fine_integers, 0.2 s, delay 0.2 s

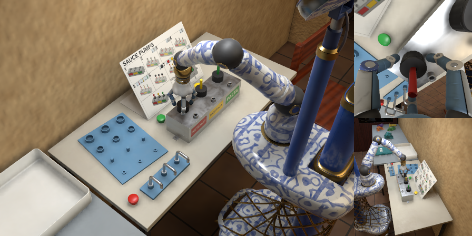R 479 101 926, 0 0 -100, -97 -24 0, 63, tips 0 -40 147, 36 20 147, -34 16 146. Base. Camera -316 1070 2153, 45 -53 -72, -77 -64 -1
47937,10071,92632,24710,-19372,17,6325,0,-4042,14681,3555,1972,14680,-3432,1585,14616,0,0,0

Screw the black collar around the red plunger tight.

47976,10057,92769,30888,-5620,13,6628,0,-4114,14678,3547,2004,14683,-3579,1981,14655,-3,-5,-4
